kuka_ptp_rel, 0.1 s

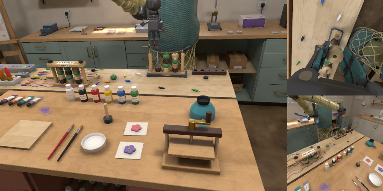R joints 124 17 71 117 -63 -71 -16, 538 111 1054, 0 -1 -100, -96 -27 0, 40. Torso joints 611. Base. Camera 1735 663 1467, -75 -42 -51, -45 89 -7

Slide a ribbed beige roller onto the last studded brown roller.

PTP_REL {A1 0.00, A2 -0.30, A3 0.02, A4 -0.22, A5 0.09, A6 0.04, A7 0.05}
GRIP(30.3)
